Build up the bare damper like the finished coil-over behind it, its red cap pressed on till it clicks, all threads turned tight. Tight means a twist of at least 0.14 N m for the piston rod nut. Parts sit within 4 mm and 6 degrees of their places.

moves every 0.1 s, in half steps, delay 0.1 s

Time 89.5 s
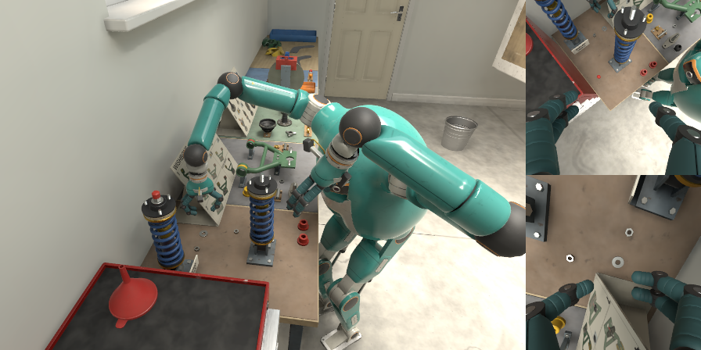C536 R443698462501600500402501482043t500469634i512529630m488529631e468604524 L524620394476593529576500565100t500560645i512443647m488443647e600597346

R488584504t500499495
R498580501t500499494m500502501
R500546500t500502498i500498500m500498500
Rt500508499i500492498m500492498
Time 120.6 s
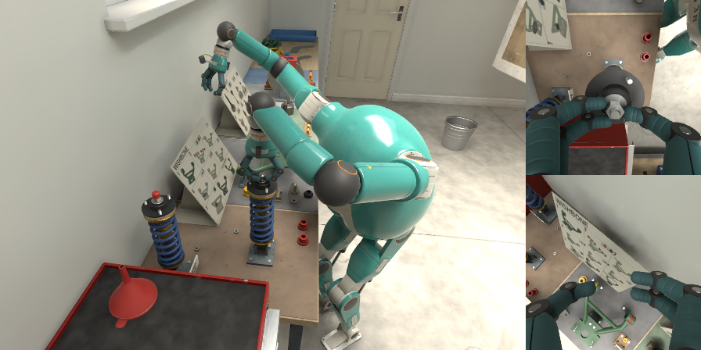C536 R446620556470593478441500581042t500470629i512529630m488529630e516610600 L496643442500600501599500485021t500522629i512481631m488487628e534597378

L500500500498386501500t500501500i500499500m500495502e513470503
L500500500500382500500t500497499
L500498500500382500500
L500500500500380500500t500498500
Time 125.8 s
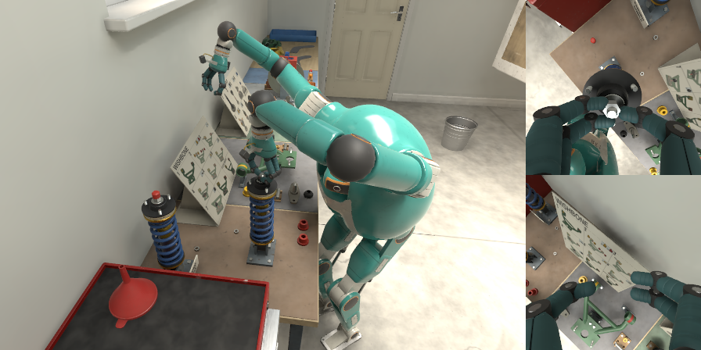C536 R446620556470593478441500581042t500470629i512529630m488529630e516609600 L497642443500600500448500585007t500515629i512486631m488495628e539585381

L492504491500618500500e491524492
L490502490500618500500e490528490
L489502493500616500500t500493496i500513493e488530492
L488504495502618499500e486530496
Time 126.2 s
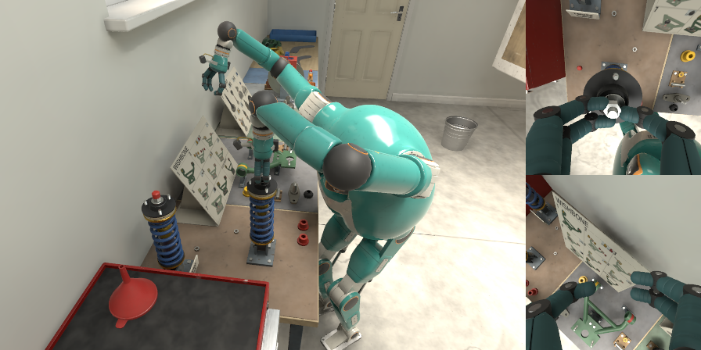C536 R446620556470593478441500581042t500470629i512529630m488529630e516609600 L497642442500600500532501595007t500515629i512487631m488496628e537591379

L489504496502618499500e486528499
L489502499502618499500e487528497
L490502500500618500500e486526499
L490502500500618500500t500491495e487526503
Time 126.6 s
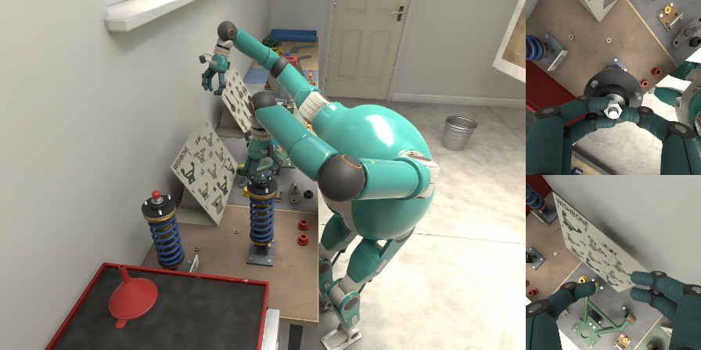C536 R446620556470593478441500581042t500470629i512529630m488529630e516609600 L497643442500600500594500535007t500516629i512488630m488496628e535596378

L491502502499608498500e487526503
L494502502499568498500e491518502
L494502502502526499500
hold
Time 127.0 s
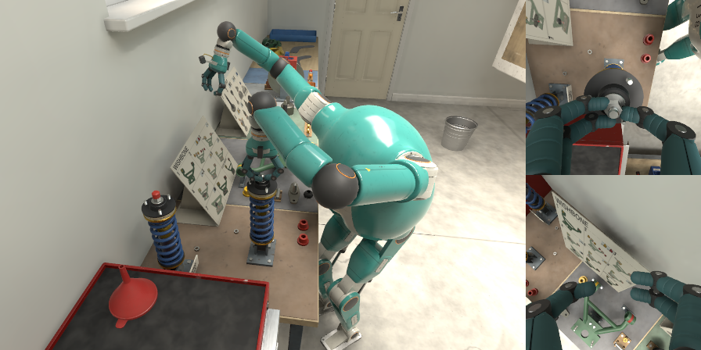C536 R446620556470593478441500581042t500470629i512529630m488529630e516610600 L496643442500600500599500483007t500516629i512488630m488496628e533600378

hold
Lt500493496i500509495m500497502
L497500503t500498499i500503499m500499501
Lt500501500i500499500m500499500
Lt500502500i500498500m500497500
L497500503t500503500i500497500m500495501
L498500504500490500500t500504500i500496500m500494501
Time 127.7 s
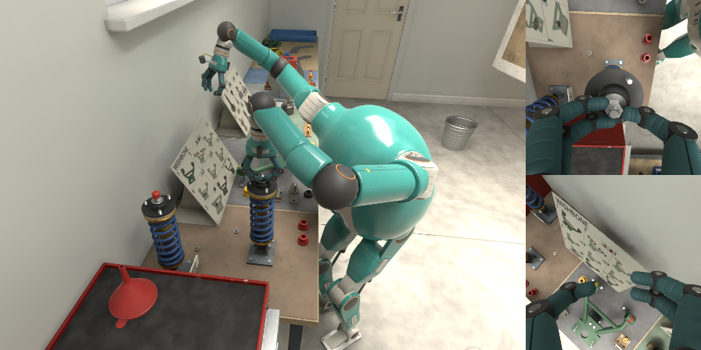C536 R446620556470593478441500581042t500470629i512529630m488529630e516610600 L496643442500600501599500483010t500518630i512486631m488496628e533600378

L498500504500450500500t500507501i500493500m500483502
L500500503499406498500t500507501i500495500m500482502e507476502
L500500500497384500500m500487502
L500500500498380501500t500499499m500496501
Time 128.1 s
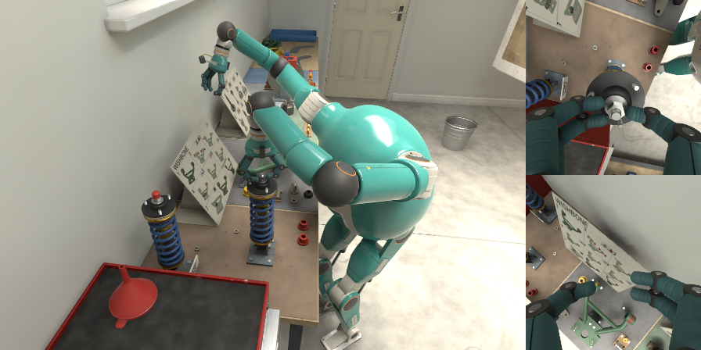C536 R446620556470593478441500581042t500470629i512529630m488529630e516609600 L495642442500600500596500530029t500526630i512480631m488479630e534596379

L500502500500380500500t500496499m500501500
L500500500501380502500m500502500e513472503
L500500500501382502500
L500498500500382500500
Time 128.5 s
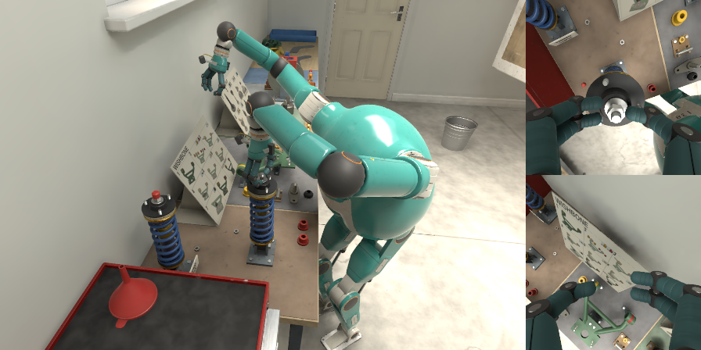C536 R446620556470593478441500581042t500470629i512529630m488529630e516610600 L495643442500600500537500593027t500523629i512479631m488479630e537591379

L501500502500380500500e512470508
L500500500500380500500
L500500500500382500500
L500500500500380500500e514468511
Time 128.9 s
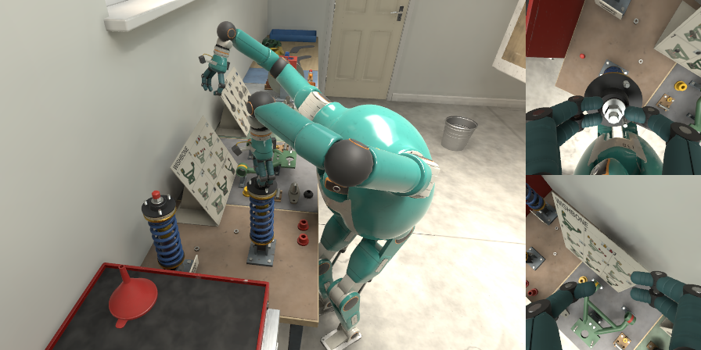C536 R446620556470593478441500581042t500470629i512529630m488529630e516609600 L496643442500600500451500587026t500522629i512479631m488479630e539585381

L500500500500380500500
L500500500500382500500
L500500500500382500500
L500500500500380500500e517466517
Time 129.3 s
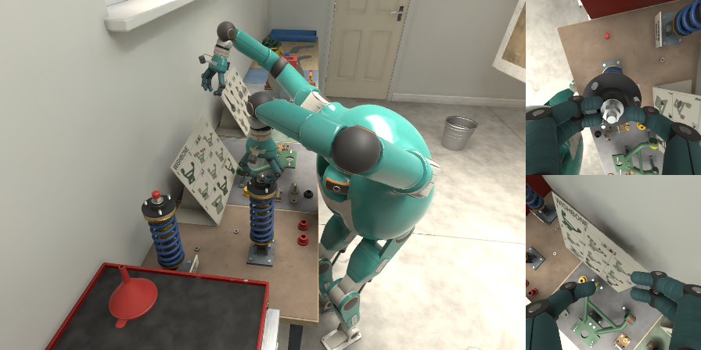C536 R446620556470593478441500581042t500470629i512529630m488529630e516610600 L496643442500600500401500517026t500522629i512479631m488479630e543579383

L498500501500380500500
L500500503500382500500
L501500502500382500500
L500500500500380500500e517466524
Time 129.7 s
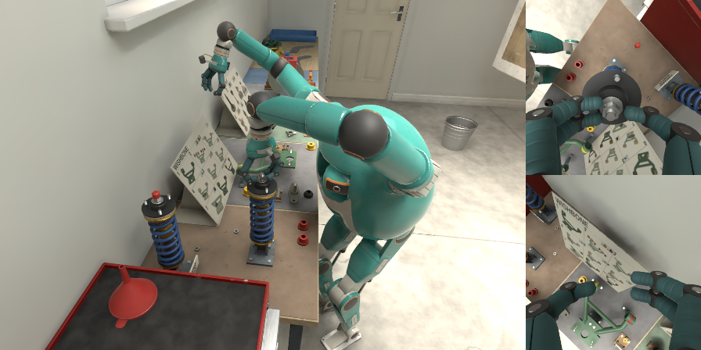C536 R446620556470593478441500581042t500470629i512529630m488529630e516610600 L495643442500600500425500434026t500522629i512479631m488479630e546572387

L500500500500380500500
L500498500500382500500
L501500502502380499500
L498500501502388499500e518470534
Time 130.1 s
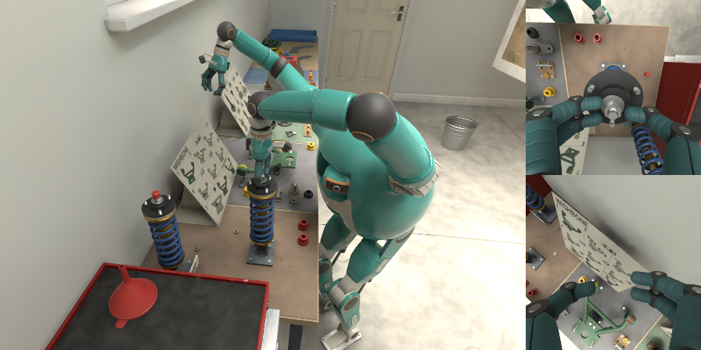C536 R446620556470593478441500581042t500470629i512529630m488529630e516609600 L496643442500600500504500400026t500522629i512479631m488479630e550565393

L500500500500430500500
hold
L500500500500498500500
hold
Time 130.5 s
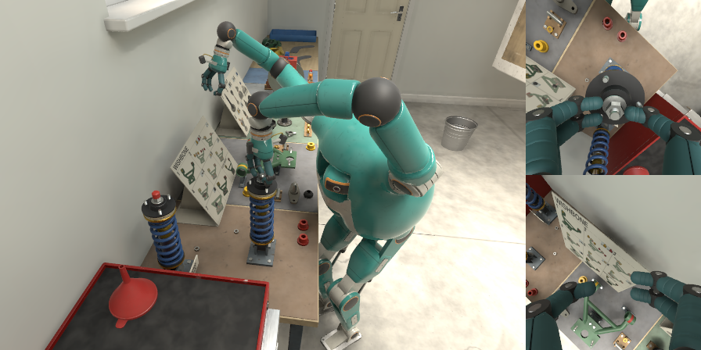C536 R446620556470593478441500581042t500470629i512529630m488529630e516610600 L496643442500600500545500411026t500522629i512479631m488479630e552562396

L500500500t500497500i500504500m500504500
Lt500496500i500505500m500505500
Li500505500m500505500
Lt500501500i500505500m500505500
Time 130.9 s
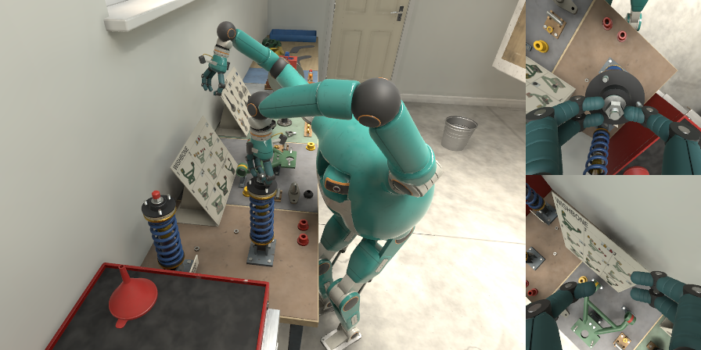C536 R446620556470593478441500581042t500470629i512529630m488529630e516610600 L495643442500600500545500410020t500520630i512483631m488482631e552562396

Li500505500m500505500
Li500505500m500505500
Lt500497499i500501499m500501499
Lt500489495i500506496m500506496
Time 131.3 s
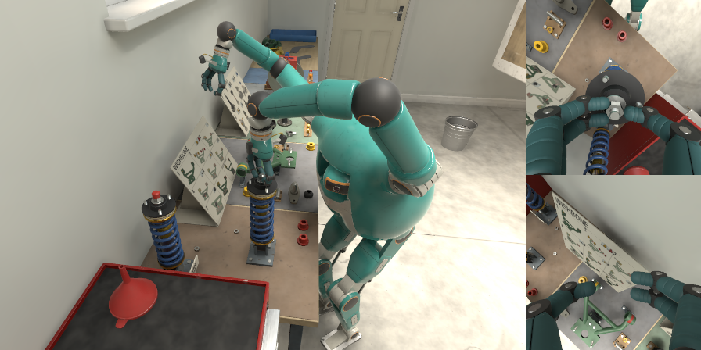C536 R446620556470593478441500581042t500470629i512529630m488529630e516610600 L495643442500600500544500410016t500521630i512488631m488488630e551562396

Lt500485492i500510494m500509495
Lt500490495i500508496m500506497
L498498501500508500500t500490494i500509495m500506497
L500498503500548500500t500488493i500511494m500506497
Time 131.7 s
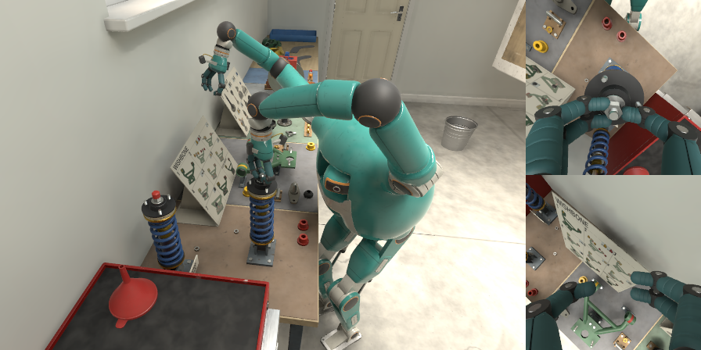C536 R446620556470593478441500581042t500470629i512529630m488529630e516610600 L496643442500600500542500409010t500517629i512488630m488491628e551562396

L501500502500590500500t500486492i500512493m500507496e479534465
L500500500500612500500t500488493i500511494m500505497e472546456
L502498499500616500500t500487493i500513494m500506497
L502500499498616501500t500487492i500514492m500507496
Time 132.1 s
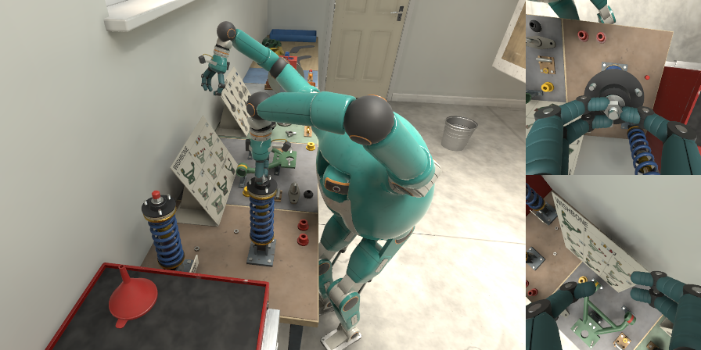C536 R446620556470593478441500581042t500470629i512529630m488529630e516609600 L495643442500600501469501405008t500515628i512487630m488492628e547570388

L500500497498616501500t500487491i500516491m500508495
L502500496500616500500t500485491i500518491m500510495
L501500494500616500500t500485492
L499500493500616500500e487528485
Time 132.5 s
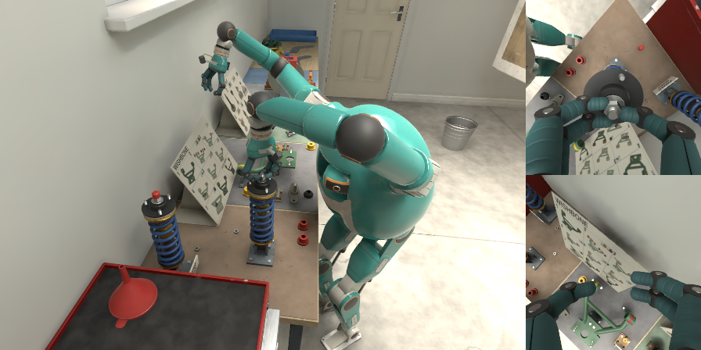C536 R446620556470593478441500581042t500470629i512529630m488529630e516609600 L496643443500600500407500462007t500514628i512487630m488493628e543578384

L499500493500616500500t500487492i500517491m500508496
L498502491500616500500t500489494i500515493m500503499
L497502490500616500500t500490495i500514494m500501500
L497502490500616500500t500492495i500513494m500500501e491526486
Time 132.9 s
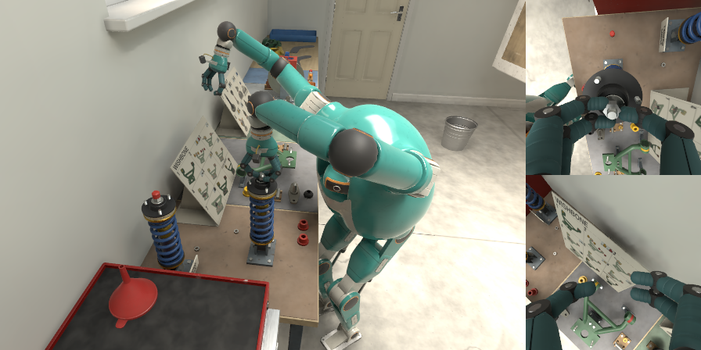C536 R446620557470593478441500581042t500470629i512529630m488529630e516609600 L496643443501600500411500547006t500514629i512486631m488496628e540584381

L494502489500616500500t500493495i500512494m500499500e494518492
L492502491500614500500t500494496i500511495m500499500e497516490
L492504491501614502500i500510495m500499500e492522491
L491504492500616500500t500494497m500498501e490528490
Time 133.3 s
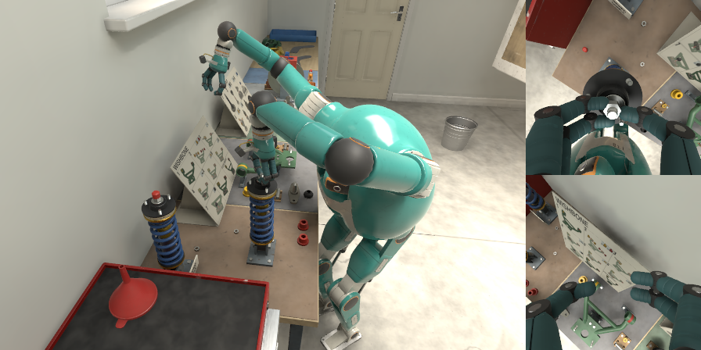C536 R446620556470593478441500581042t500470629i512529630m488529630e516609600 L497643443500600500478500597007t500515629i512487631m488495628e538588380

L489502493502616499500i500512494e486532493
L488502495502616499500t500493496i500513494m500499501e489528493
L489502496500616500500e489526496
L489504499500616500500e486526501
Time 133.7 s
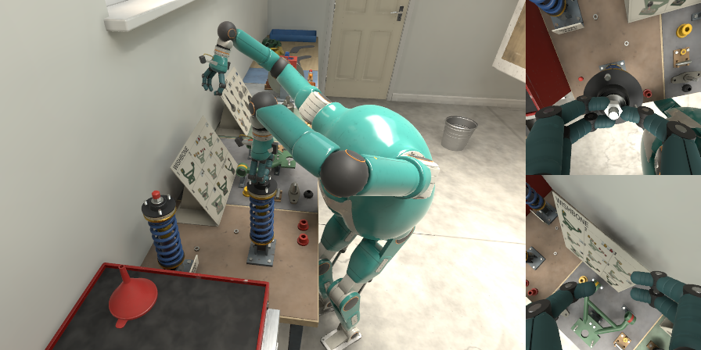C536 R446620556470593478441500581042t500470629i512529630m488529630e516610600 L497643442500600500560500580007t500516630i512488631m488496628e536594378

L490504500500616497500e487526500
L490502500500616497500i500509495m500497502e486524501
L491502502500616500500e488528502
L494504502500616500500e490520503
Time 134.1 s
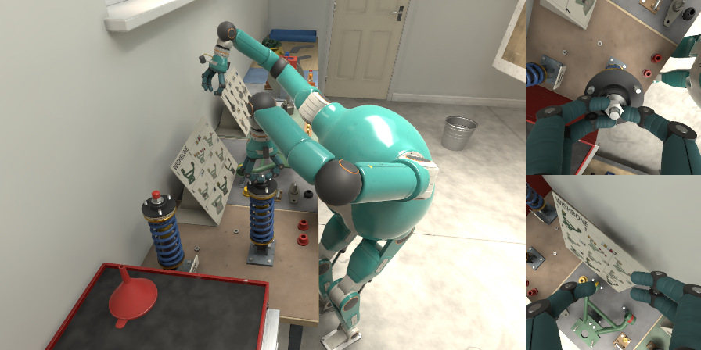C536 R446620556470593478441500581042t500470629i512529630m488529630e515610600 L496643442500600500600500506007t500517630i512488631m488496628e534599378

L495504504499608498500t500491495i500510494e492510506
L497504503499568498500
L497504503500526500500
hold
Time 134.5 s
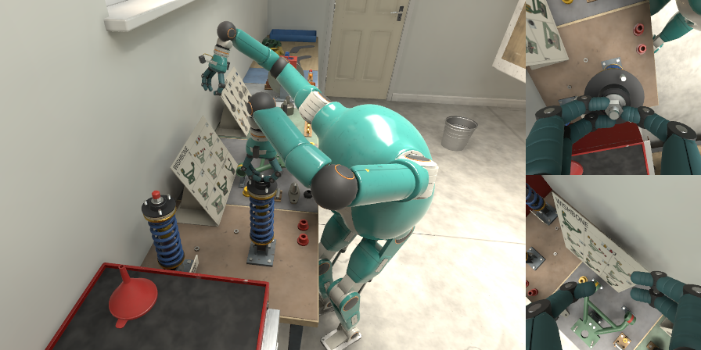C536 R446620556470593478441500581042t500470629i512529630m488529630e516609600 L496643442500600500589501455007t500516629i512488630m488496628e533601378

L498502501i500510495
Lt500493497i500508497m500498501
Lt500498499i500503499m500499500
L498500501t500501500i500499500
Lt500502500i500498500m500497500
Lt500503500i500497500m500496501
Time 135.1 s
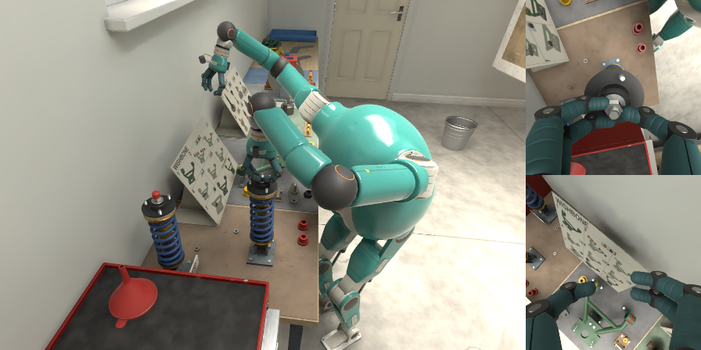C536 R446620556470593478441500581042t500470629i512529630m488529630e516609600 L496643442499600500589501455009t500518630i512487631m488496628e533601378

Lt500504500i500496500m500494501
L500500503499492498500t500508501i500492500m500484502
L501500502500450500500t500508501i500494500m500482502
L500500500500406500500t500505500m500489501e508476501
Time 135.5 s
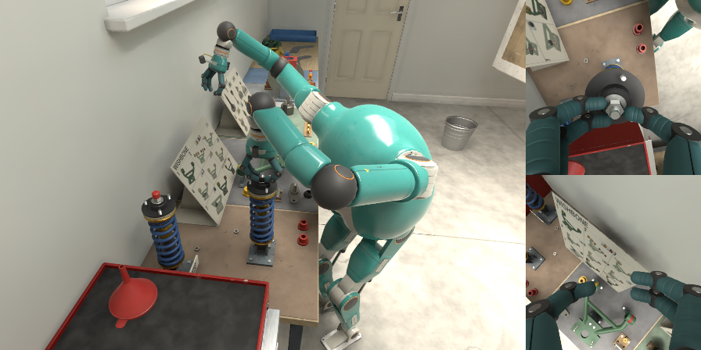C536 R446620556470593478441500581042t500470629i512529630m488529630e516609600 L495643442500600500592500462024t500524630i512481631m488485630e533600379

L502500499500384500500t500498500i500499500m500497501
L500500500500380500500t500496499m500501500
L501500502500382500500
L500500500500382500500t500498500e513472503
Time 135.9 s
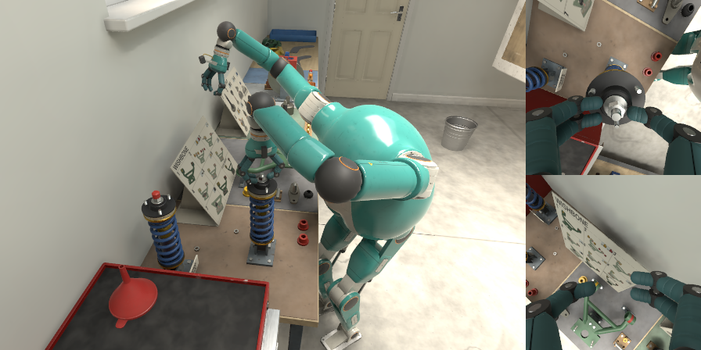C536 R446620556470593478441500581042t500470629i512529630m488529630e516610600 L496643442500600500590500544028t500524630i512479631m488479631e535595379

L500500500500380500500
L500500500500380500500
L500500500498380501500
L500500500498380501500e514470507
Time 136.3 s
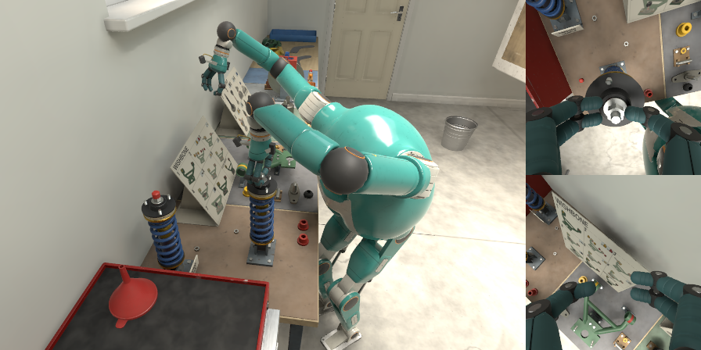C536 R446620556470593478441500581042t500470629i512529630m488529630e516610600 L496643442501600500523500597026t500522630i512479631m488479630e538589380

L501500502500380500500
L501500502500380500500
L498500501500382500500e514468511
L497500500500382500500
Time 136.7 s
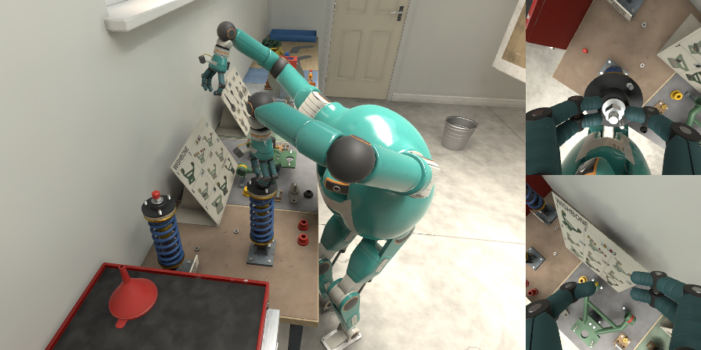C536 R446620556470593478441500581042t500470629i512529630m488529630e516609600 L496643442501600500439500579026t500522630i512479631m488479630e540582382

L500500500500380500500
L500500500500380500500
L500500500498382501500e517466517
L500500500500382500500
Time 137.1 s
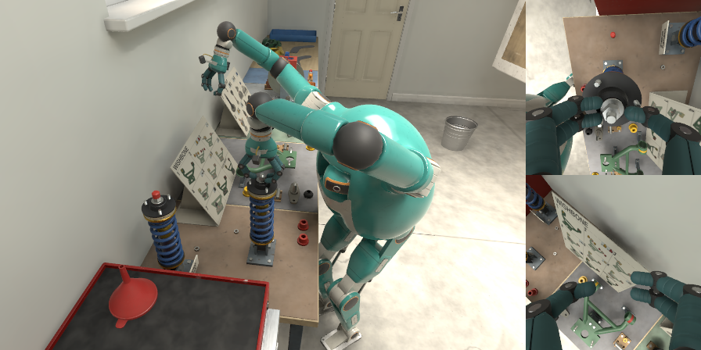C536 R446620556470593478441500581042t500470629i512529630m488529630e516609600 L495643442500600500400500502026t500522630i512479631m488479630e544576385

L501500502500380500500
L500500500500380500500e518468522
L498500501500382500500
L500500503500382500500
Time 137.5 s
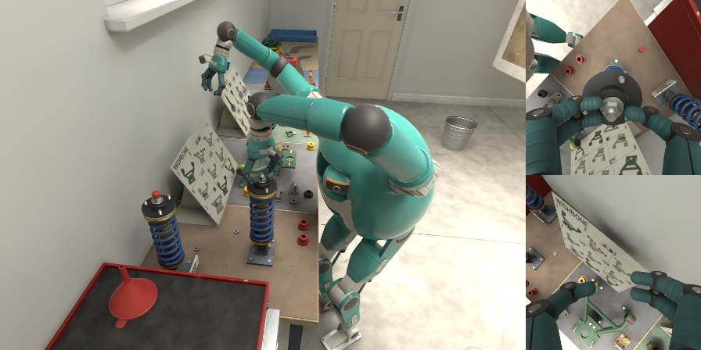C536 R446620556470593478441500581042t500470629i512529630m488529630e516610600 L495643442500600500436500423027t500522630i512479631m488479630e547569389

L501500502500382500500e518466532
L500500500500390500500
L500500500500430500500
L500500500500474500500
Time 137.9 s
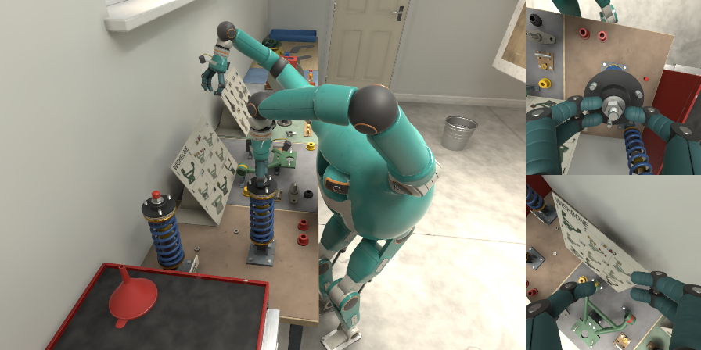C536 R446620556470593478441500581042t500470629i512529630m488529630e516609600 L495643442500600500512500401027t500522630i512479631m488479630e551563395

hold
hold
Lt500496500i500505500m500504501
Lt500495500
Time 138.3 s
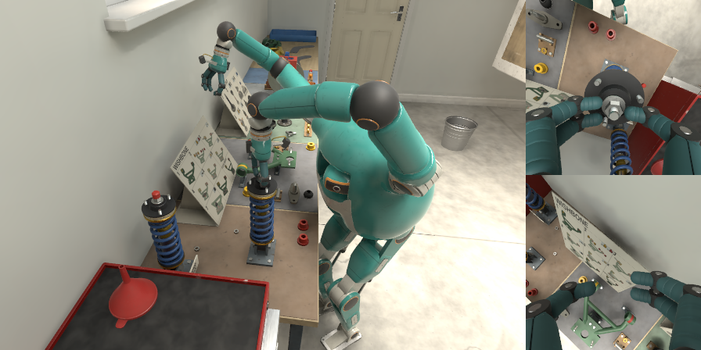C536 R446620556470593478441500581042t500470629i512529630m488529630e516609600 L495643442500600500517500401025t500522630i512480631m488480631e551563395

Lt500501500i500505500m500505500
Li500499500m500506500
Lm500506500
Lm500505500
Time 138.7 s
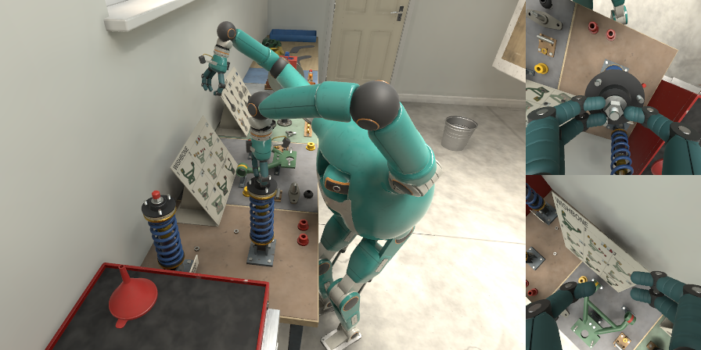C536 R446620556470593478441500581042t500470629i512529630m488529630e516609600 L495643442500600500517500401021t500522630i512481631m488486631e551563395

Lt500495498i500505498m500502498
Lt500487494i500512495m500507495
Lt500482491i500516493m500511493
hold
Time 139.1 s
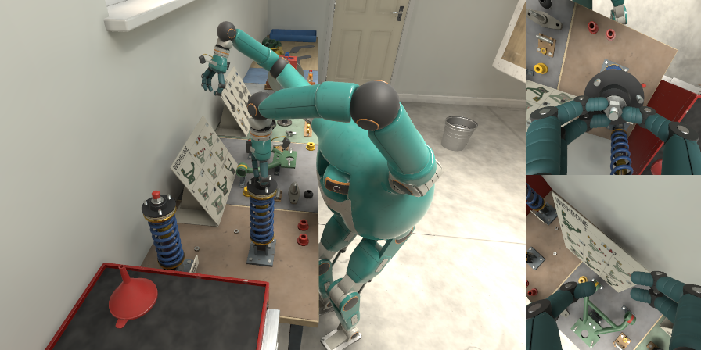C536 R446620556470593478441500581042t500470629i512529630m488529630e516609600 L495643442500600500517500401010t500516628i512487629m488492628e551563395

Lt500486493i500512495m500509496
Lt500486492i500514493m500505498
Lt500485491i500516492m500504499
Lt500484491i500517492m500504500
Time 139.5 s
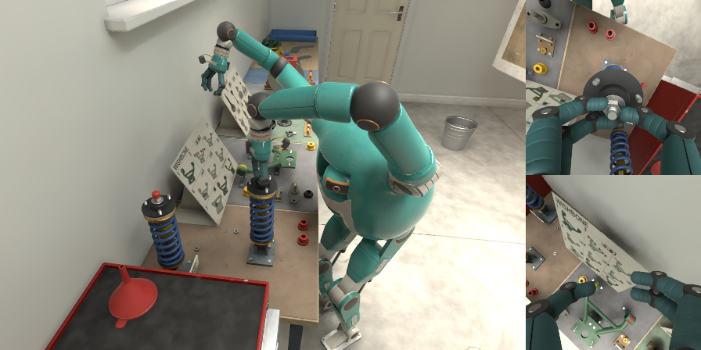C536 R446620556470593478441500581042t500470629i512529630m488529630e516609600 L495643441500600500517500401005t500514628i512486629m488498626e551563395

hold
L501500504500508500500t500487492i500516493m500501501
L501502504500548500500t500488493i500514494m500499502e483526476
L503502503500592500500t500490494i500512494m500497502
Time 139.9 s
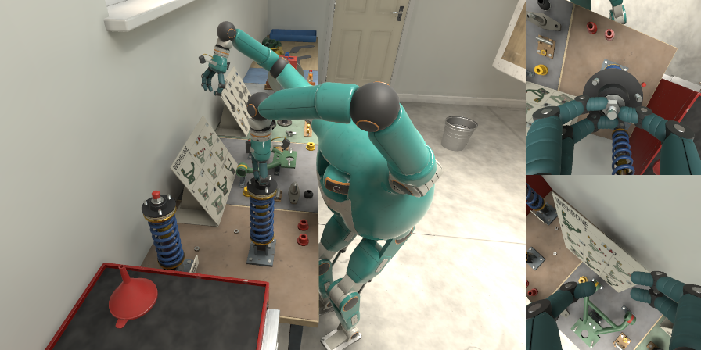C536 R446620556470593478441500581042t500470629i512529630m488529630e516609600 L495643442500600500502500400004t500514628i512486630m488499627e549565392

L503502503500614500500t500492495i500511495m500496502
L503502500498620501500t500493496i500511495m500495503
L503502500498620501500i500510496
L503502497499620498500t500494497
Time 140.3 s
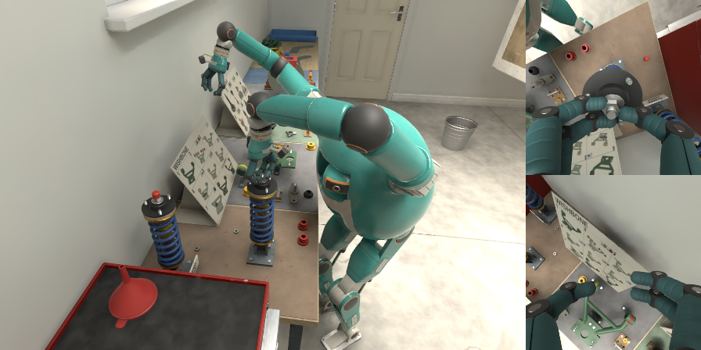C536 R446620556470593478441500581042t500470629i512529630m488529630e516609600 L495643443500600501425500433006t500514628i512485631m488497628e545573386

L502502496499618498500e486530483
L503502495498620501500i500511495
L502502493498620501500
L501504492500618500500
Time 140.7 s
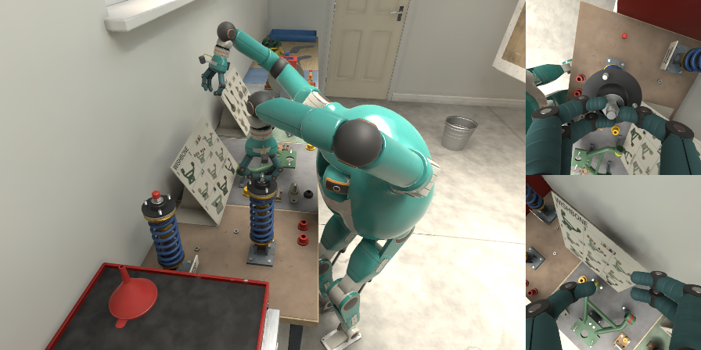C536 R446620557470593478441500581042t500470629i512529630m488529630e516610600 L496643443500600500401500515006t500514629i512485631m488496629e541580383

L498504491500618500500e489530483
L497502490500620500500e493524485
L496502488500620500500
L494504489500618500500t500494496i500512494m500496503e494520489
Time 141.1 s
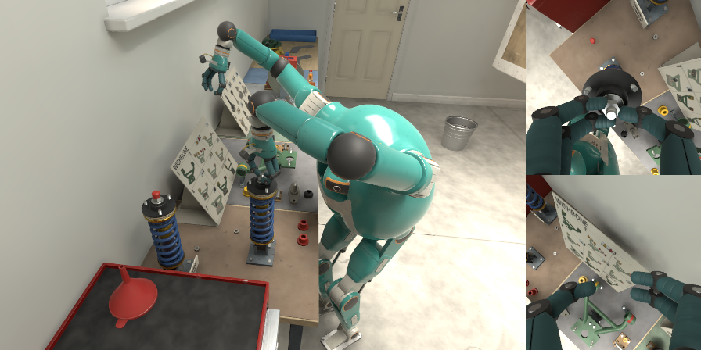C536 R446620556470593478441500581042t500470629i512529630m488529630e516609600 L497643443500600500449500586006t500514629i512485631m488496629e539586381

L491504489500618500500e492522491
L490502490500618500500e490528490
L488502492502618499500e488530492
L488502495502620499500e488528495
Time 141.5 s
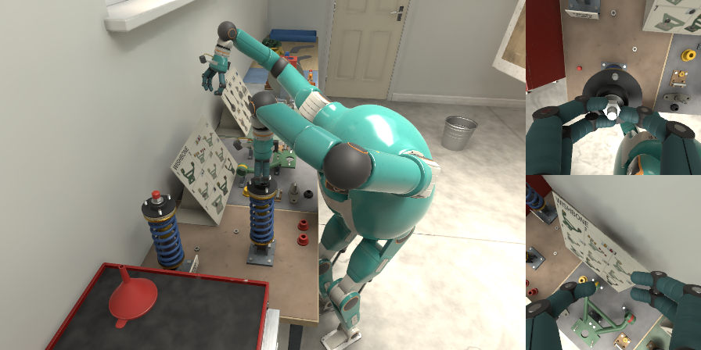C536 R446620556470593478441500581042t500470629i512529630m488529630e516610600 L497643443500600500533500594007t500515629i512486630m488496629e537590379

L488502495500618500500t500492495i500511494e488530495
L487502497500618500500e487528497
L489502499502620499500e487528497
L490502500502620499500t500491495m500497502e490528500
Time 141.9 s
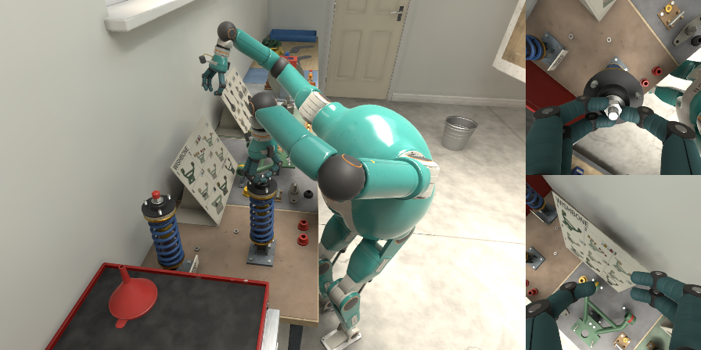C536 R446620556470593478441500581042t500470629i512529630m488529630e516609600 L497643442500600500594500534007t500516629i512487630m488496629e535596378

L491502502502618499500e487526503
L493502504500610500500t500490494i500511494m500498501e490520503
L494502502500570500500e491514505
L495502504500528500500
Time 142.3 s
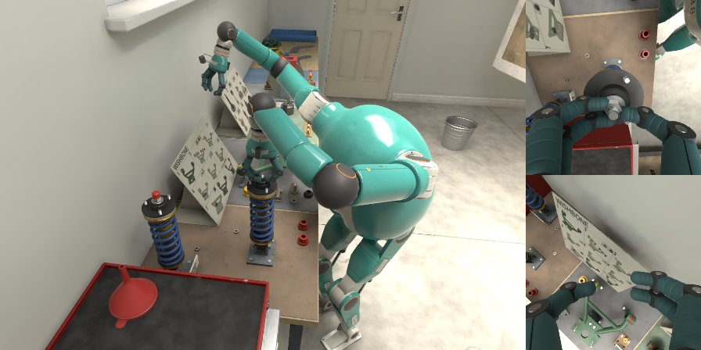C536 R446620556470593478441500581042t500470629i512529630m488529630e516610600 L496643442500600500593500463007t500515629i512487630m488496630e533600378

L497502503t500490495
hold
Lt500492496i500509496m500499501
L497500503t500497499i500503499
Lt500501500i500499500m500499500
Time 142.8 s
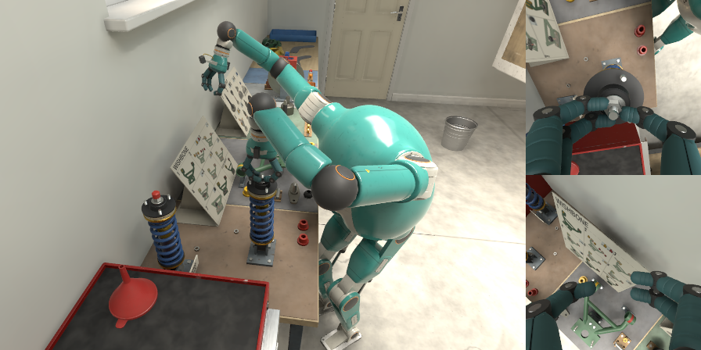C536 R446620556470593478441500581042t500470629i512529630m488529630e516610600 L496643442500600500592500461007t500516629i512487630m488496630e533601378

Lt500502500i500498500m500497500
Lt500503500i500497500m500496500
Lt500504500i500496500m500494501
L500500503500492500500t500508502i500492500m500483501
